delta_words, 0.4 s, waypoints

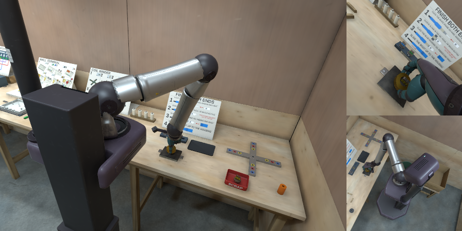R 35 737 912, -3 100 0, 12 0 99, 45, tips 11 16 124, 23 75 125, 6 77 125, -10 42 56, -22 42 51. Base. Camera 786, 3 50 87, 100 -7 0

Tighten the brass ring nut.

R right 2 tipnear 1 cw 55 tipright 1 close 15t509533492i499486497m500484496r500502499l501499500 B500500500
